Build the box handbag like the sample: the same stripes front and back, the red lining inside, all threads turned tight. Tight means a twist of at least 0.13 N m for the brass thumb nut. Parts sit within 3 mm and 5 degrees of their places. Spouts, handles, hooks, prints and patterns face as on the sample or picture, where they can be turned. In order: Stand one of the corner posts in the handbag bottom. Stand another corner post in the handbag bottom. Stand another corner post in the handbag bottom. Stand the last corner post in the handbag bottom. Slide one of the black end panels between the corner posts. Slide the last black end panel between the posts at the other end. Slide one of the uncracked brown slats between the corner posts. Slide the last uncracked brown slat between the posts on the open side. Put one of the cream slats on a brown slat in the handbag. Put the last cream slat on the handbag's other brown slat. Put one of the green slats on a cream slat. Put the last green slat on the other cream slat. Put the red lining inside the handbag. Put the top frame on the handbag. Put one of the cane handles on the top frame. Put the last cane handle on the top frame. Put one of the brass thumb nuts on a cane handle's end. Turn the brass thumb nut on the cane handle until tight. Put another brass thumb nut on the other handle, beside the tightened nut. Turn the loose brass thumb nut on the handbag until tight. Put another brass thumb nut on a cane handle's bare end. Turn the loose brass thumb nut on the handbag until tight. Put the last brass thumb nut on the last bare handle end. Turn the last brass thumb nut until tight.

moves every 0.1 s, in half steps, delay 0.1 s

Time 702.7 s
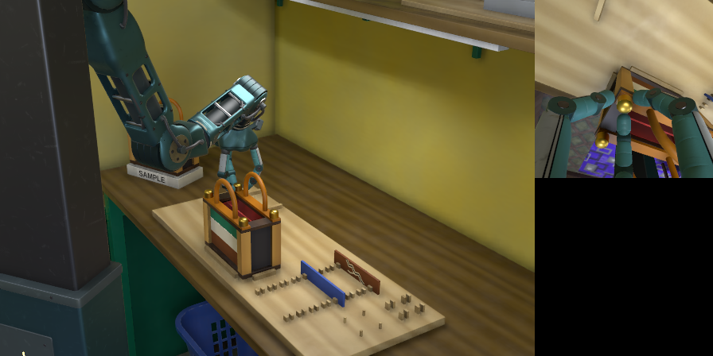C523 R480664624501600499560499420027t500478652i519511652m481511652e451612558

R500500502500448502500t500506500i496498500m505497500
R500500500t500510500m509495500
R500500500500494500500t500505500i496497500m504498500
Rt500502500i496497500m499500500
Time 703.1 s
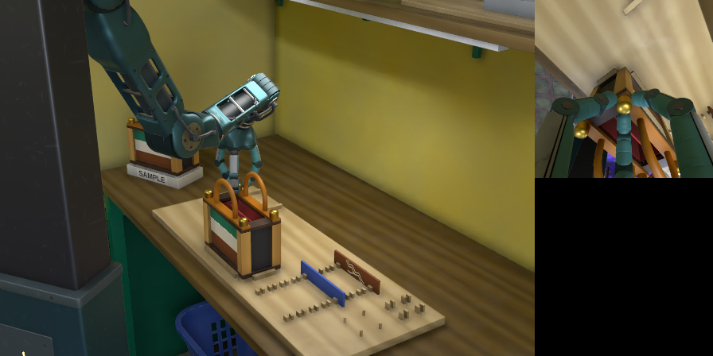C523 R480664624500600500581500442018t500484653i516509653m485509653e454610562

Rt500502499i499499499m503499499
R500500500t500513494i486492492m517490491
Rt500518491i480488487m523486486
Rt500520489i477487485m525485484
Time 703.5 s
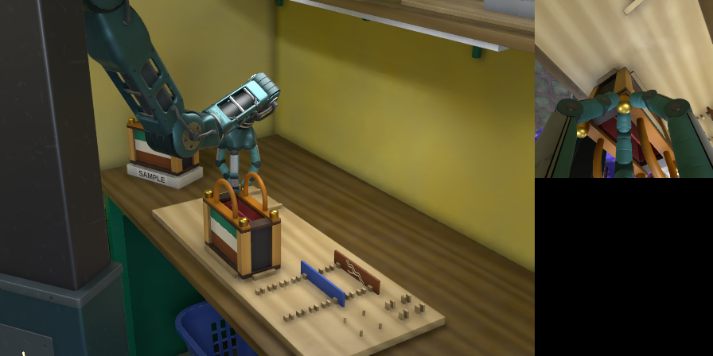C523 R480664624500600500582500442015t500485652i514508652m486508652e454610562

Rt500521488i476486484m526485482
Ri477487484m525485483
Rm524486483
Rt500520489i478487485m524486484
R500498500500512500500
R500498500500526500500
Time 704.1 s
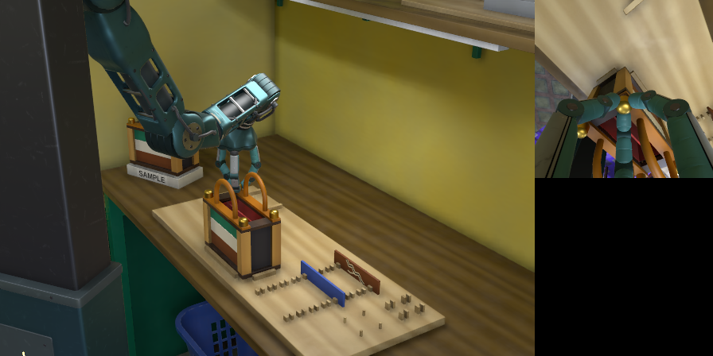C523 R480664624500600500581500442013t500486652i513508652m486508652e454610561

R500498500500536500500
R500498500500540500500t500522487i475486483m526484481
R500498500502540500500t500524485i473484479m529482478
R500498500501540498500t500526483i470482476m531481475
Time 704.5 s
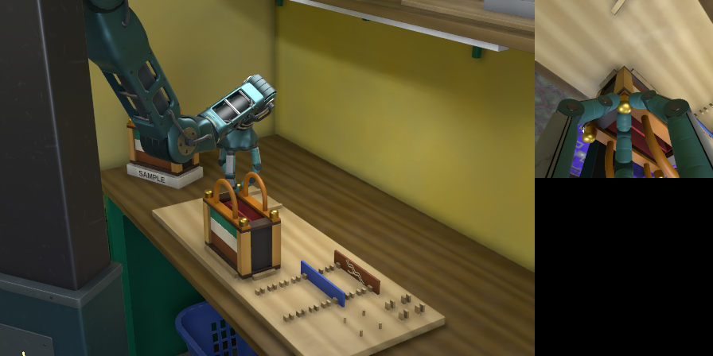C523 R480664624499600499563500423013t500487652i514508652m487508652e451613558

R502496500500540498500m531481475
R502496500500540500500m531481475
R502496500502540500500i469482475m531481475
R501498498502542500500
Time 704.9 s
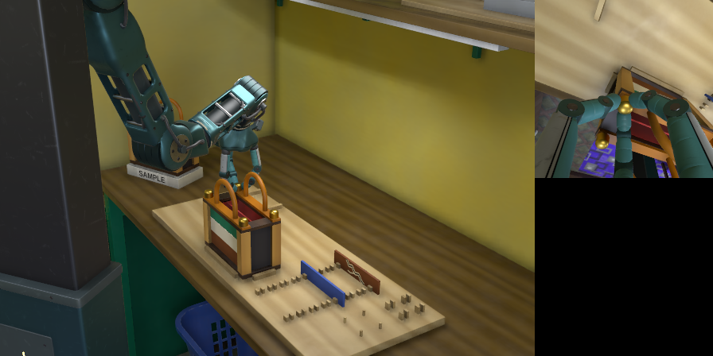C523 R480664624500600499539500408012t500487651i513508652m487507652e448615555

R500498498500542500500m532481474
R500498498500540500500
R500498498500530500500t500526483i468482474m533480473
R500498498500516500500
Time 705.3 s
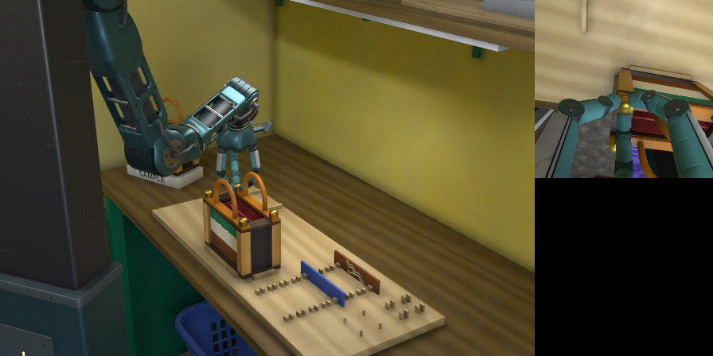C523 R480664624500600500513500401012t500487651i513507651m487508652e445616552

Rm533480472
Ri469482475m533480472
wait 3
R499496496
hold
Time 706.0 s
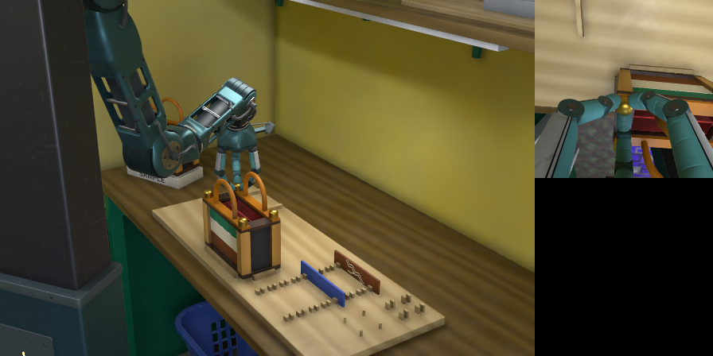C523 R480664624500600500510500400012t500487651i512507651m486508652e445616552

hold
Rt500525484i471484477m532480474
Rt500513494i485491491m517489490
Rt500499500i499500500m501500500
Ri501500500m499500500
Rt500499499i501501499
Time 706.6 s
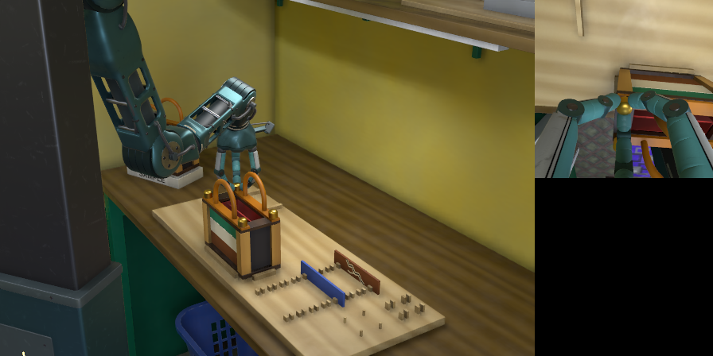C523 R480664624500600500509500400016t500485652i513508652m485509653e445616552

Rt500499499i501501499m499501499
Rt500499499i502501499m498501499
Rt500498499i502501500m497502500
Ri502501500
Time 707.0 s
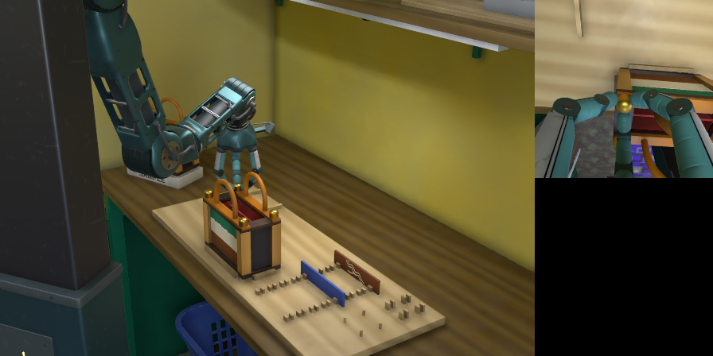C523 R480664624500600500508500400020t500482652i516509651m484509652e445616552

Ri501500500
hold
Rt500499501
Ri501500501
Rt500498501
Ri501501501
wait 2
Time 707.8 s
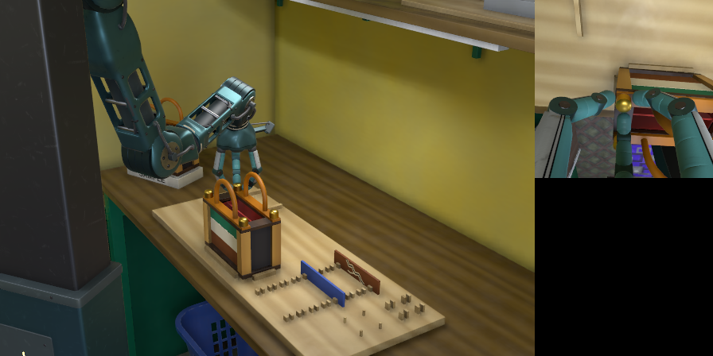C523 R480664624500600500508500400026t500479652i518510652m482511652e445616552

hold
hold
R500500502
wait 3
R500492500
R500478500
R500452500
R500428500
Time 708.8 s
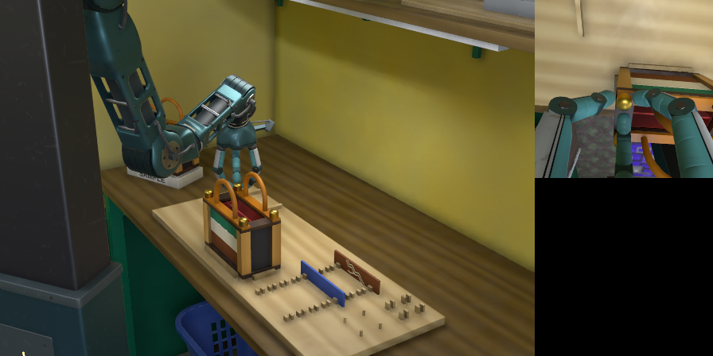C523 R480660624500600500508500400026t500479652i518510652m482511652e445616553

R500418500
R500422500
R500442502
R500468500498500500500
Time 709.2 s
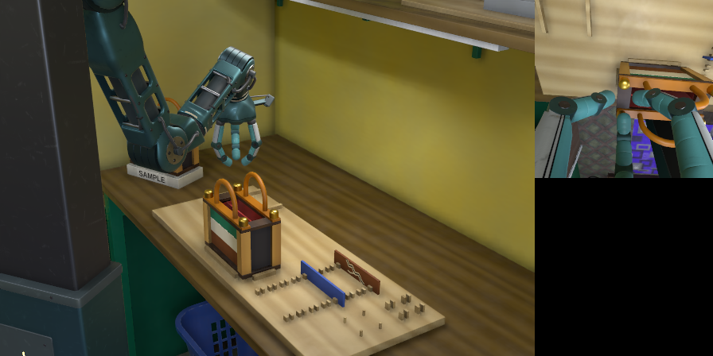C523 R480644624500600501508501400026t500479652i518510652m482511652e448614557

R500486500
hold
hold
hold
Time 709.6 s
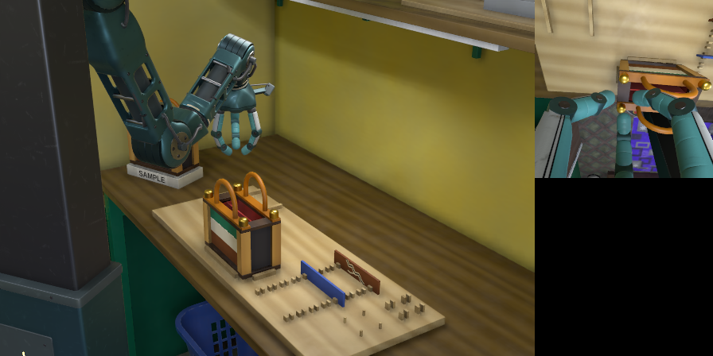C523 R480641624500600500508500400026t500479652i518510652m482511652e448613558

hold
hold
hold
hold
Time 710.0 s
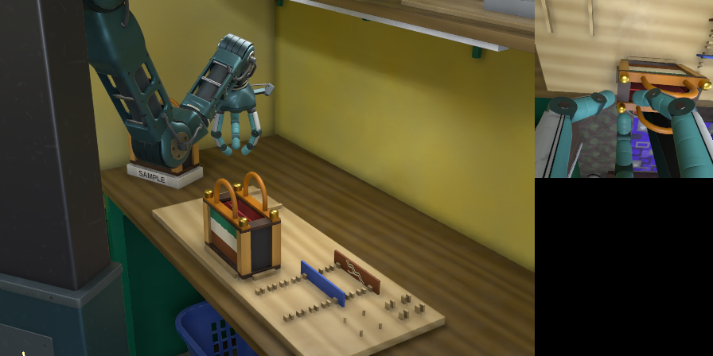C523 R480641624500600500508500400026t500479652i518510652m482511652e448613558

hold
hold
hold
hold
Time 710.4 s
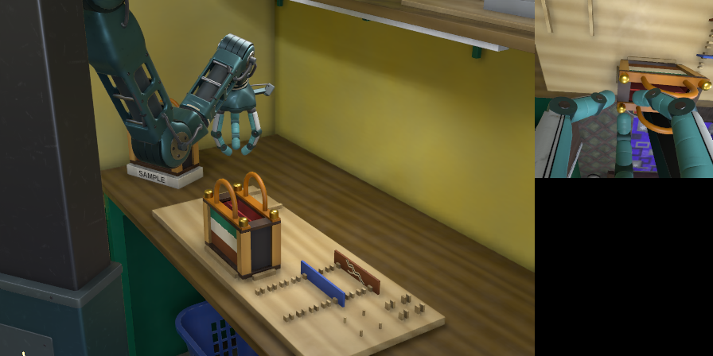C523 R480641624500600500508500400026t500479652i518510652m482511652e449613558

done
